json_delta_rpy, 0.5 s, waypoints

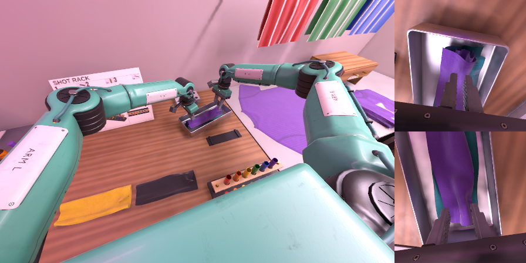R 693 -371 887, -5 19 -98, 97 26 0, 33. L 647 -187 889, 5 -17 -98, 97 26 1, 11. Base. Camera 129 -29 1418, 60 -22 -77, -35 -94 0

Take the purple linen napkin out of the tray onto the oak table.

{"right": {"position": {"x": 9.2, "y": 2.6, "z": -0.3}, "rotation": {"roll": -0.4, "pitch": 0.2, "yaw": 0.0}, "grip": 0.07}, "left": {"position": {"x": 14.3, "y": 3.3, "z": 0.1}, "rotation": {"roll": 0.1, "pitch": 0.2, "yaw": 0.0}, "grip": 0.07}}
